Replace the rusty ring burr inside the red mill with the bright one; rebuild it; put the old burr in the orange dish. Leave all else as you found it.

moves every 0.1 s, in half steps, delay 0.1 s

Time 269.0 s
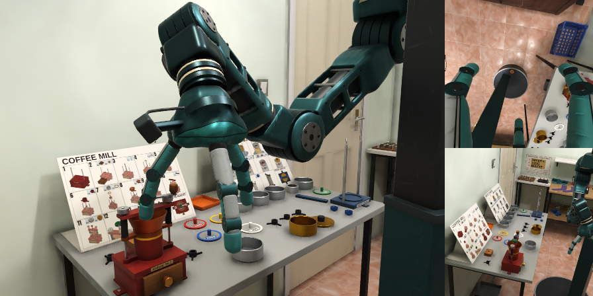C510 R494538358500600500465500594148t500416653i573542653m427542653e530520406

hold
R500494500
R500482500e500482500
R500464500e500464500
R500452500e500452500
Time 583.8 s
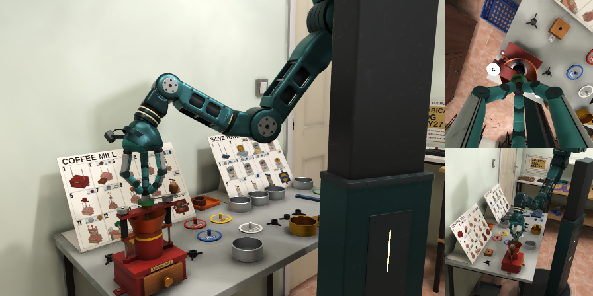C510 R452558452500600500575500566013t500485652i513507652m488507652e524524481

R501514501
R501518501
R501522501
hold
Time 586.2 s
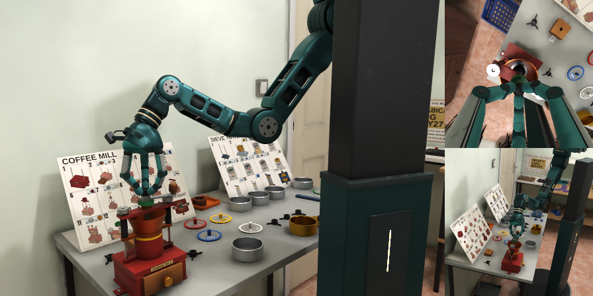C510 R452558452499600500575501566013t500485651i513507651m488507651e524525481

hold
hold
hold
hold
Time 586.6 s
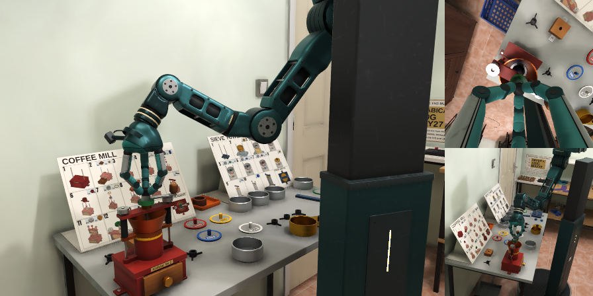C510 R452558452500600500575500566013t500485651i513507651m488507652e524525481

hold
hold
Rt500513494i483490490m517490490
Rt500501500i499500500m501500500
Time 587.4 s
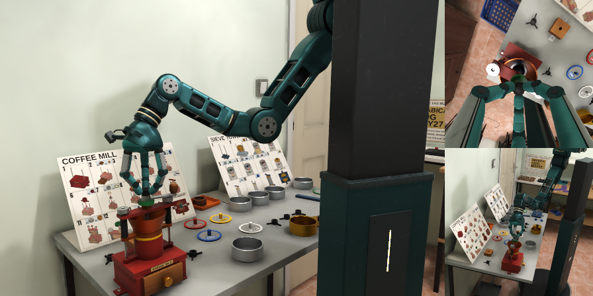C510 R452558452500600500575500566018t500482652i515509652m485508652e524525481

R504448502t500491500i507504500m492505500
R511434503t500486501i512507501m487507501
R534430512t500482501i516509501m484509501
R555438520t500481501i517510501m483510501
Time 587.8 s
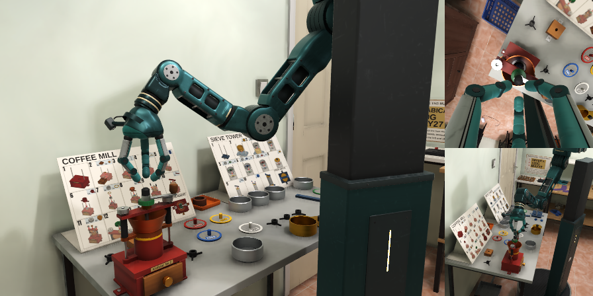C510 R453548452499600500575501566032t500475652i521512652m479512652e522523480

R569450523t500483500i516509500m484509500
R567460522t500489500
R553472518i507504500
R534484512m497502500
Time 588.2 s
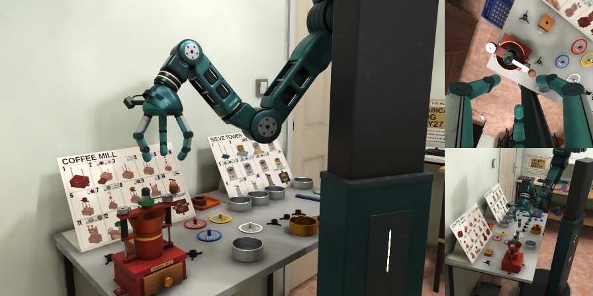C510 R464538456499600500575501566071t500455652i537521653m463521653e525525481

R517492506
hold
hold
hold
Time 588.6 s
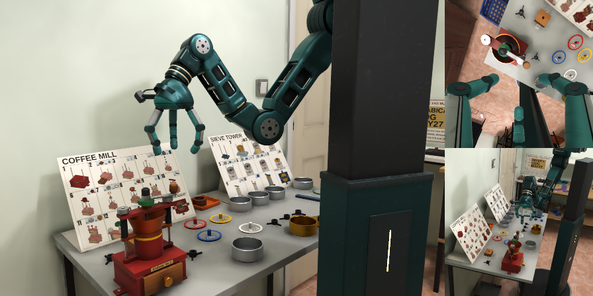C510 R470534458499600500575501566079t500452652i542524653m458524653e526526482

hold
hold
hold
hold
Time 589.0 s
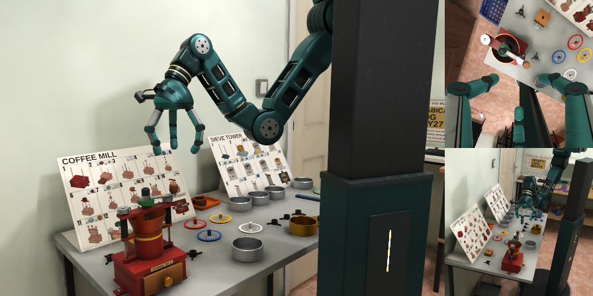C510 R470534458500600500575500566079t500452652i542524653m458524653e526526482

hold
hold
hold
hold
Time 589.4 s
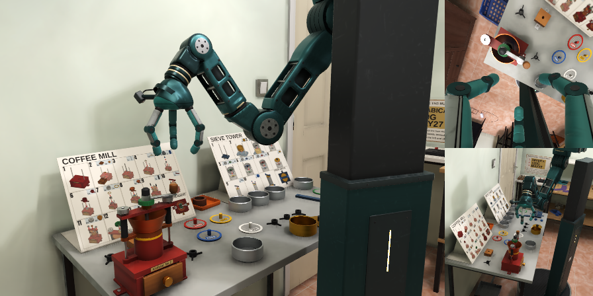C510 R470534458500600500575500566079t500452652i542524653m458524653e526526482

done
